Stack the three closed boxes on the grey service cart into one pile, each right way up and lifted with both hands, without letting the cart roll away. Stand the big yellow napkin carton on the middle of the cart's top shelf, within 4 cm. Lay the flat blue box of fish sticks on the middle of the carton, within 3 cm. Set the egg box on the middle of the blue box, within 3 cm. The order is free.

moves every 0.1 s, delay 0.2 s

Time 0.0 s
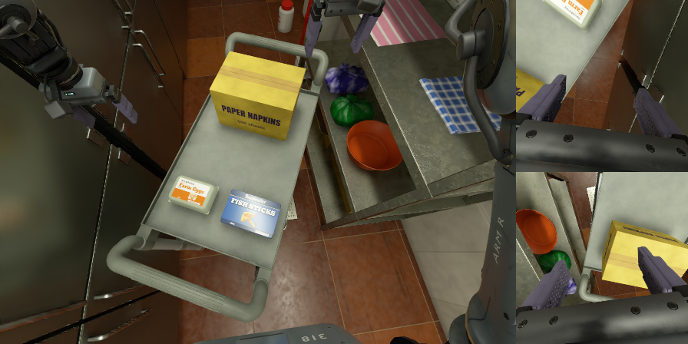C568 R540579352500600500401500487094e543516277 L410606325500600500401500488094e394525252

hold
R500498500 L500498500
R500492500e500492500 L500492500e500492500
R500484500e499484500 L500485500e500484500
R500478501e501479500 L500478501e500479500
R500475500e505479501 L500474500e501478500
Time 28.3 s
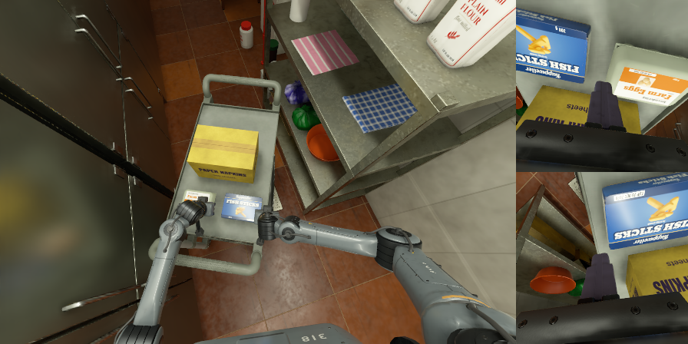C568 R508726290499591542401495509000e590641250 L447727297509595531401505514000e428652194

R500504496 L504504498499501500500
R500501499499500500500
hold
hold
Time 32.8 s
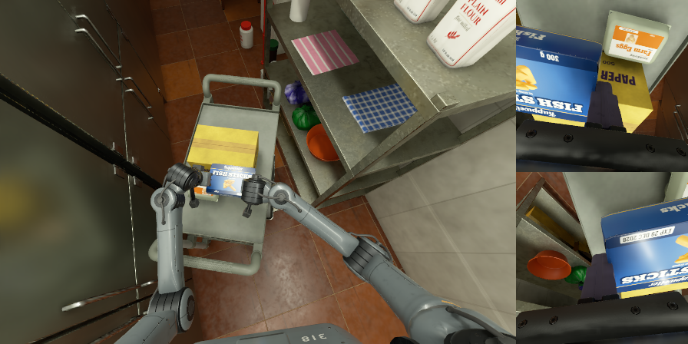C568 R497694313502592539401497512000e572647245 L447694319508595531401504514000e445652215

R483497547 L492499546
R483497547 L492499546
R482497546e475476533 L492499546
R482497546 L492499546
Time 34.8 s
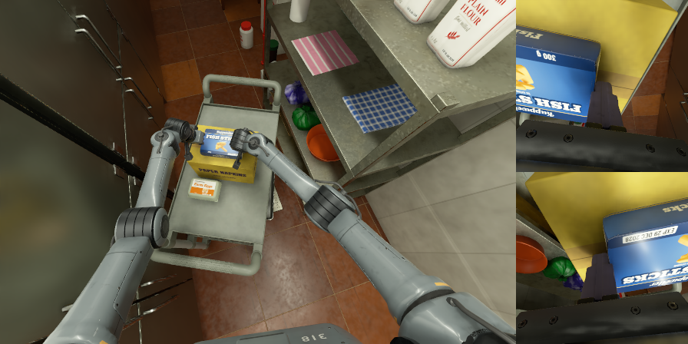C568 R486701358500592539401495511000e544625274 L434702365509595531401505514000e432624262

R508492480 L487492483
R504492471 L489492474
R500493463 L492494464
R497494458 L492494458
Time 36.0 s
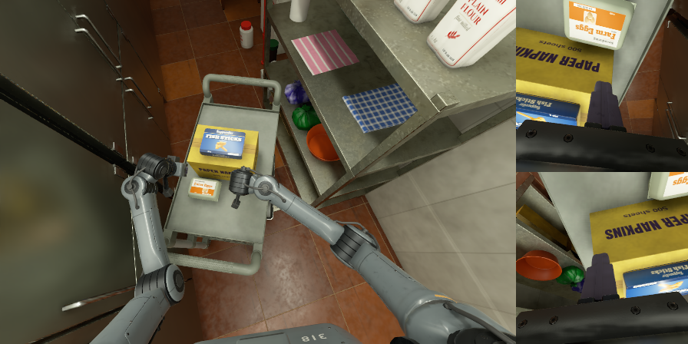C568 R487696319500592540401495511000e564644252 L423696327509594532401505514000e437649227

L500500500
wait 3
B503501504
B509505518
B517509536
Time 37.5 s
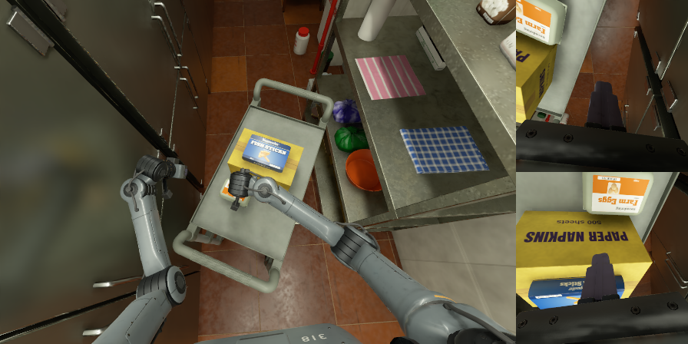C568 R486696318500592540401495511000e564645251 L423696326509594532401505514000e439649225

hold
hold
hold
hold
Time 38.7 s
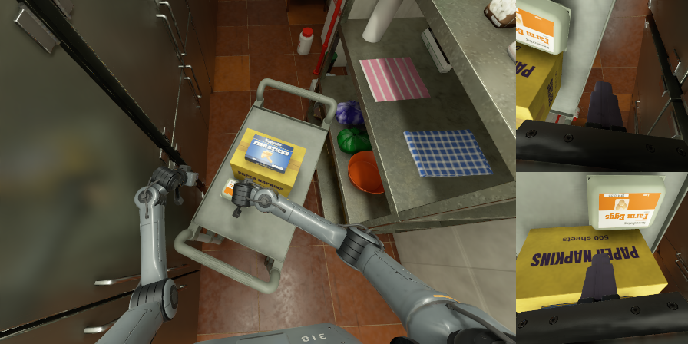C568 R490709312504592539402495521000e568645251 L433709325516590540403505525000e434651218

R510534484501508500500 L526534497509508498500
R508528487500506500500 L522528498507507498500
R505519491500504500500 L515520499505505498500
R503511495500503500500 L509511500503503499500
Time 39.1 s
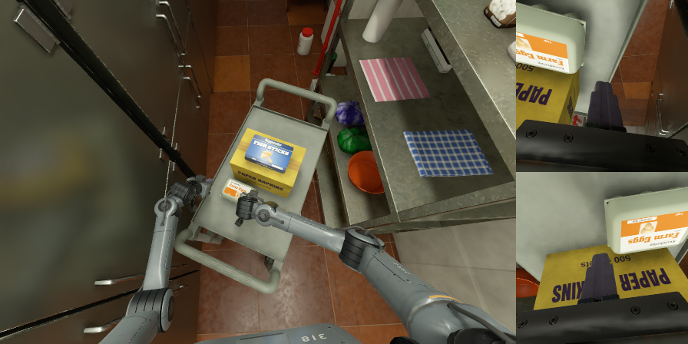C568 R495725305509591539406495534000e569646249 L445725324524584549408505538000e432652213

R501505498 L504505500502501500500
hold
hold
hold
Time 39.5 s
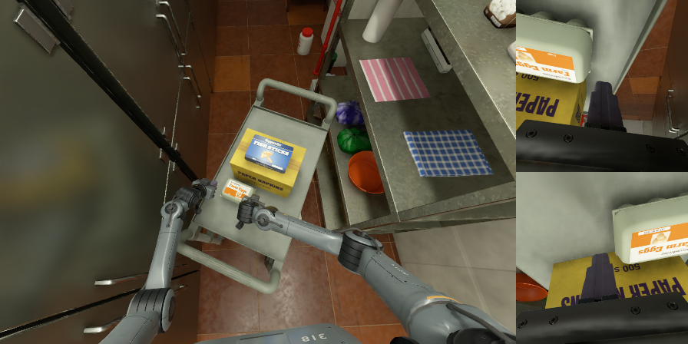C568 R496730303511592539407495537000e568646248 L449730324527581552409504542000e433652214

R501503503 L501503502
R502507505 L502507504
R504512508 L504512508
R505517509 L504516510
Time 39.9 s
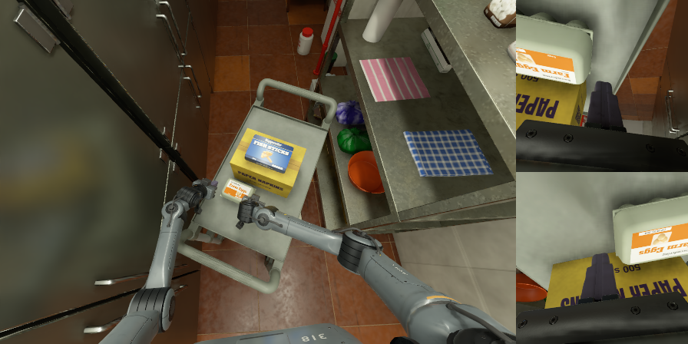C568 R496731304511592539407495537000e568646248 L449731324527581551409504542000e433652214

R505521510e490497506 L505521510
R503523509 L504523509
R503523507 L503523507
R501522504 L502522505
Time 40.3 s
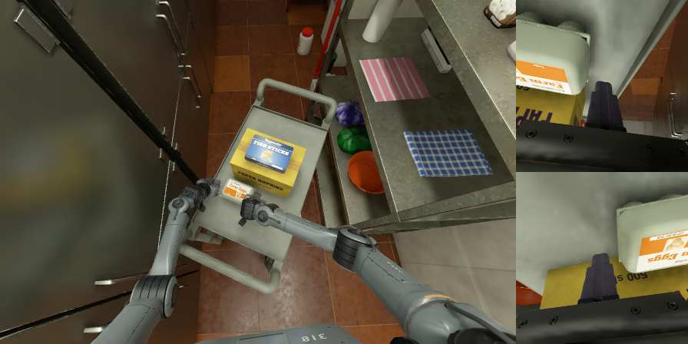C568 R498739308511591539407495537000e564646250 L451739329527581551409504542000e434650222

R500519504 L503519502
R497515505 L504514501
R494510505 L507510499
R492505504 L509506498
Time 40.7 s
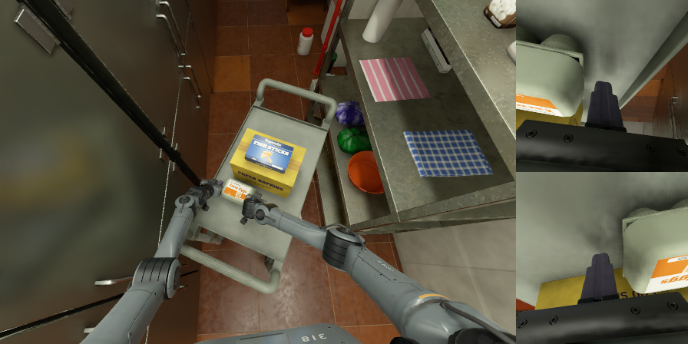C568 R499748310511592539407495537000e557645250 L452748331527581552409504542000e435646233

R492502504 L510502497
R492500504 L509501496
R492498503 L508499496
R491496503 L509497496
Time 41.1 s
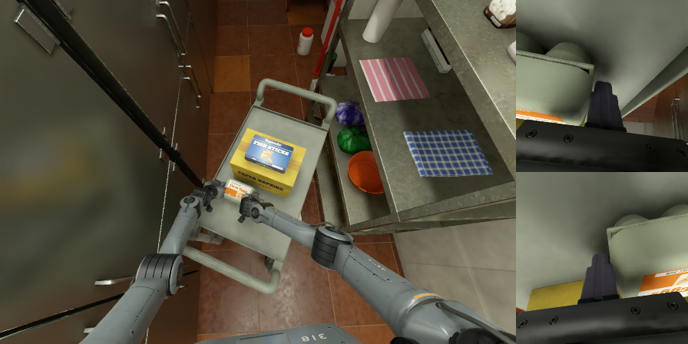C568 R496750312511592539407496537000e549643251 L455750330527581552409504542000e437645235

R491489502 L508491496
R491481501 L507484497
R492472500 L507476496
R492463499 L506467495
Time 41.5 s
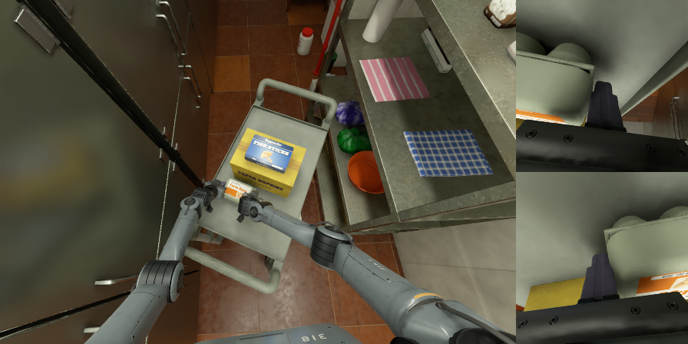C568 R495748312512592538407497536000e548643252 L456747329526581552409503541000e438647231

R492456499e527502502 L506459494
R493452498e525501502 L507455493
R495448498e522501499 L509452493e507506475
R497446498 L511450494
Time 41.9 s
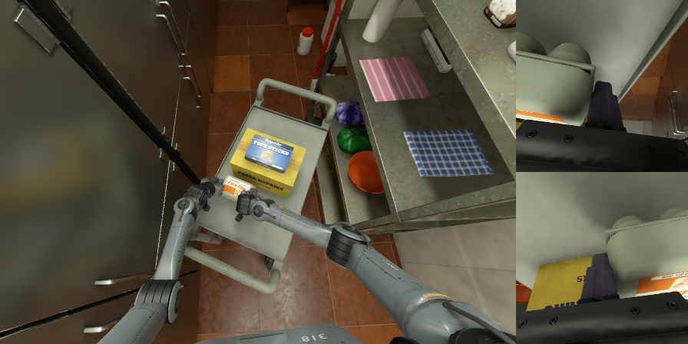C568 R495733311512592538407497536000e560644252 L456732328526581552409503541000e437651219

R500445499 L513449494
R501445499 L514448495
R501445499 L514448495
R501447499501500501500 L514449496
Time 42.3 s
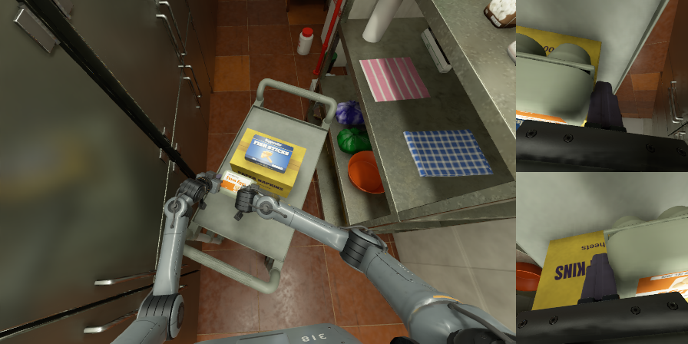C568 R497711309511592538407496536000e570645250 L458710326526581552409503541000e439653210

R501451500 L513454496500499499500
R500458500 L512462496
R499469500 L511473496
R497480500 L509483497
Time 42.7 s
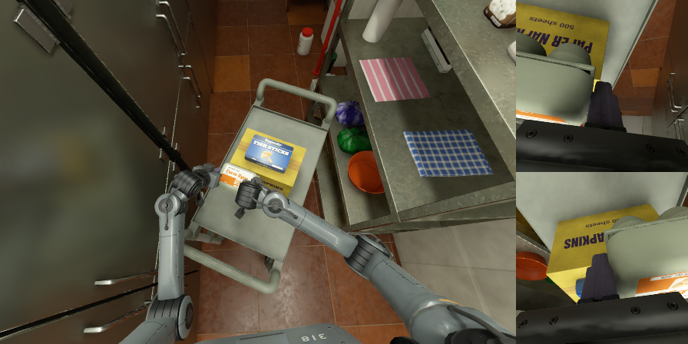C568 R500690308511592539407497536000e573647245 L461689325526581552409503540000e445653209

R496489501 L507492498
L506496499
hold
L506499498
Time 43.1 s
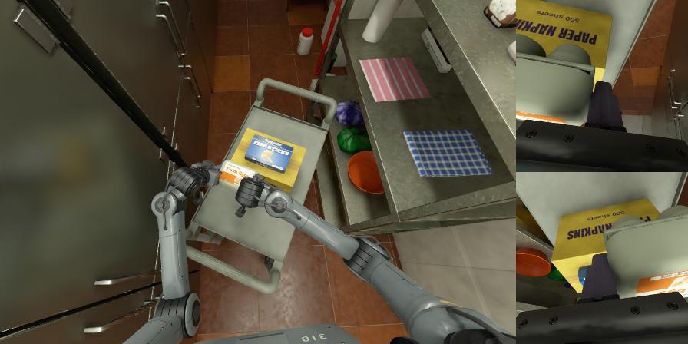C568 R501684308511592539407497536000e573648244 L462683324526581552409503541000e449653211

R495497502 L507499499
R498497505 L509499502
R501497510 L513499506
R508497517500500502500 L520499513
R514497523 L526499520
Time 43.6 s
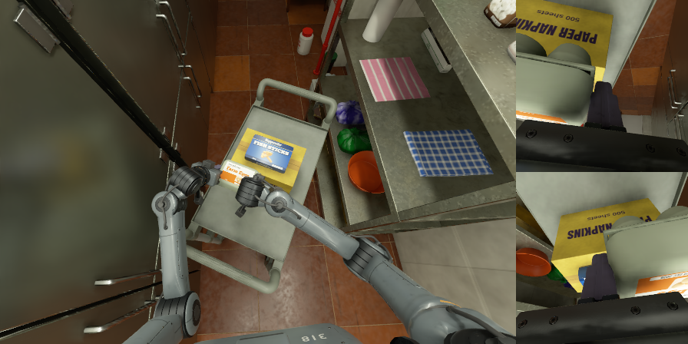C568 R501684308512592539407497536000e573648244 L462683325526581552409503541000e449652211

R519497530 L532499527
R523497534501500501500 L535499531
R525496536 L537499532500500499500
R525496536 L537499532
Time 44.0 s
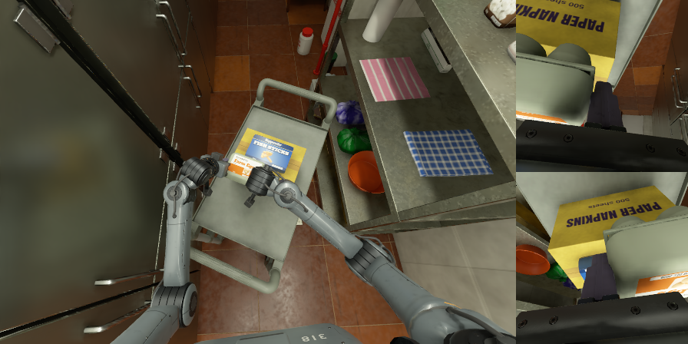C568 R509684317511592538407497536000e574648243 L470683334526581552409503541000e446651219

R525497537 L537498532
R525498536501499501500 L537498532500499499500
R522500532 L534501528
R517503527 L529505523
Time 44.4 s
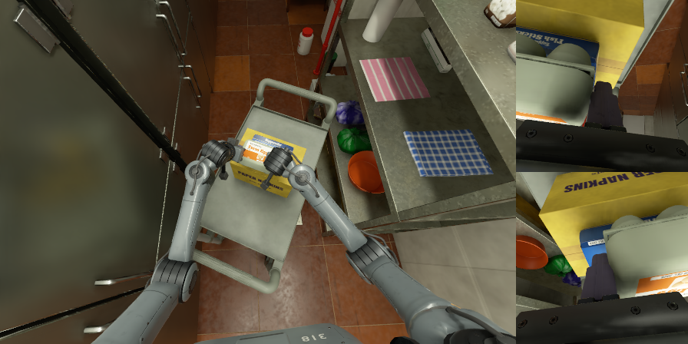C568 R522684332511592538407497535000e575647244 L483684349526582552409503540000e447646234

R510507520 L522509516
R505509513 L517511509
R500509506 L512511503
R496508503 L508509499
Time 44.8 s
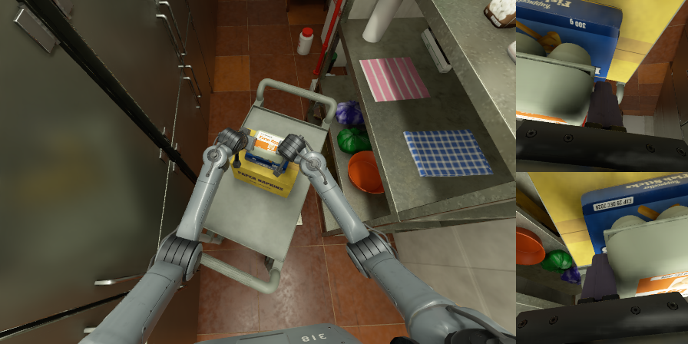C568 R532687343511592538406497535000e575646248 L493687360525582552408504539000e450639246

R494504503 L507505498
R494500502e501498504 L507502498
R495499502
hold
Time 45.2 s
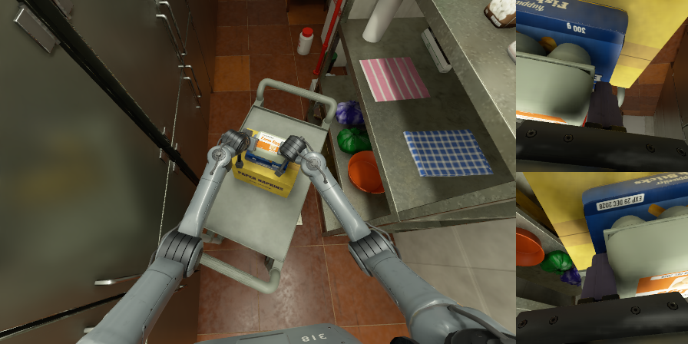C568 R533692345511592538406497535000e576645248 L494691361525582552408503539000e451637248

hold
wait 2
R496497501 L506499499
R498497500 L504499500
R502497499 L499499501
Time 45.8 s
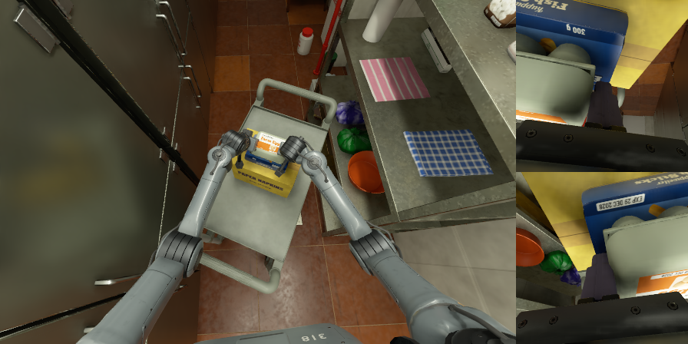C568 R533692345511592538406496535000e577645249 L494691361525582552408503539000e451637248

R506497497 L494499502
R510496493 L489497502
R511495488 L484495499
R508493481 L481494490
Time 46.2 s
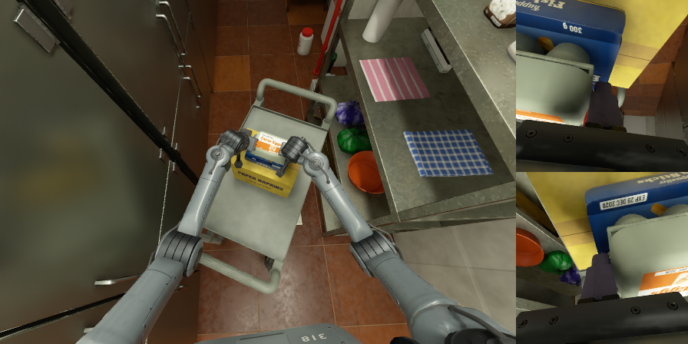C568 R534691344510592539406495534000e577646247 L493691361526581552408504540000e451637248

R504492473 L479492483
R500492464 L475493474
R498492458500500500540 L473492469500500500540
R497494453500500500540 L470494464500500500540
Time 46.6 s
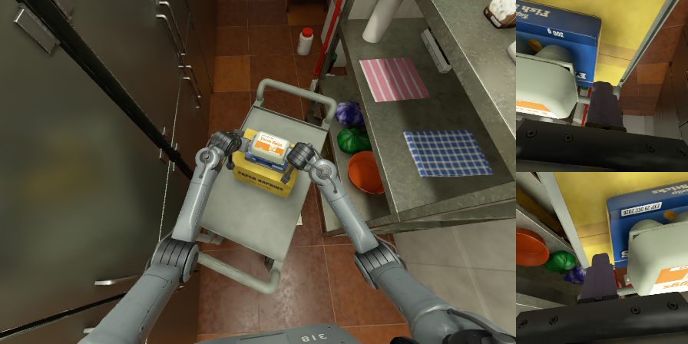C568 R538688336510592539406495535000e580648239 L485688358526581552408504540000e447641243

R496496453500500500540 L470496462500500500540
R495497457500500500540 L474498465500500500540
R496498464500500500540 L479499471500500500540
R497500476500500500540 L485499480500500500540
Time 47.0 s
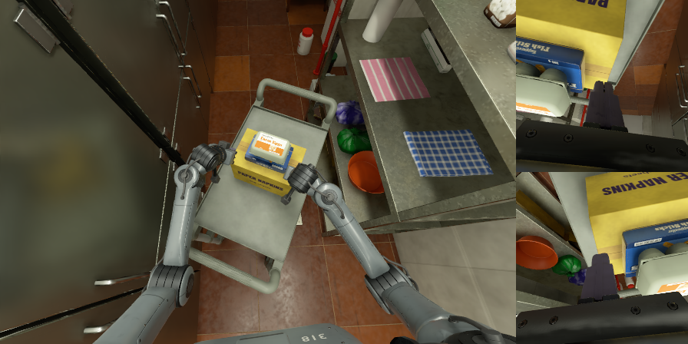C568 R536685316509591539406495534000e587650226 L472685342526581552408504539008e444649227

R497501485499500500540 L491500488500500500540
R498500493499500500540 L497500495500500500540
R499500498500500500540 L499500498499500500529
R500500501500500500532
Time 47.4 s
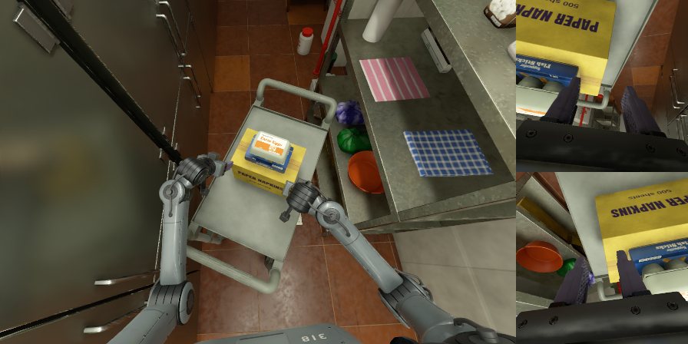C568 R535685304510592539406495535048e593649220 L465685333526581552408504540065e445651218

hold
hold
hold
hold
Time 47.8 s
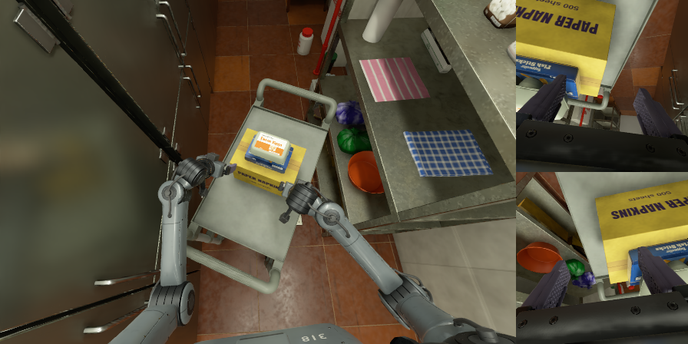C568 R534685304509592539406495535094e593649220 L465685332526582552408504539094e445651218

L501500501
L502500501
hold
hold
hold
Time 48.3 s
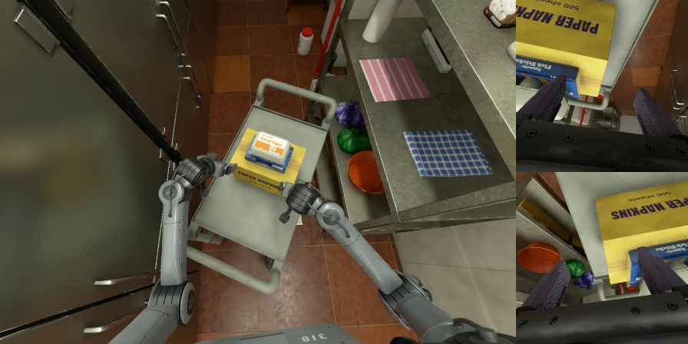C568 R534685304509592539406495535094e593649220 L465685332526582552408504540094e445651218

hold
hold
hold
hold
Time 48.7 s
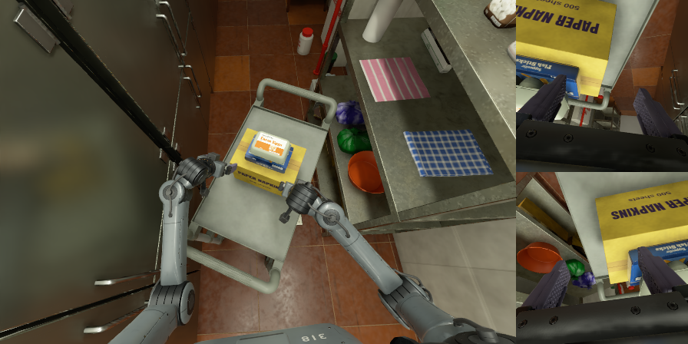C568 R534685304509592539406495535094e593649220 L465685332526582552408504540094e445651218

hold
hold
hold
hold
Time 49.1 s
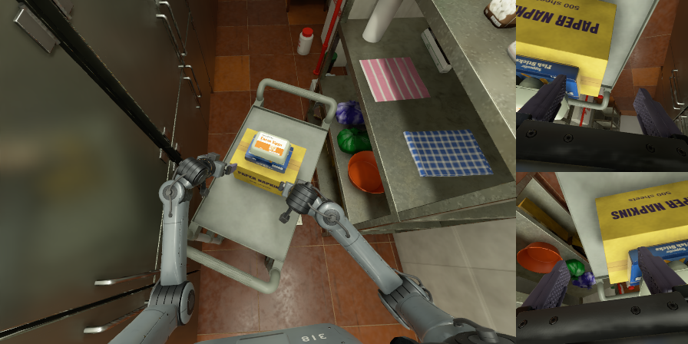C568 R534685304509592539406495535094e593649220 L465685332526582552408504539094e445651218

done
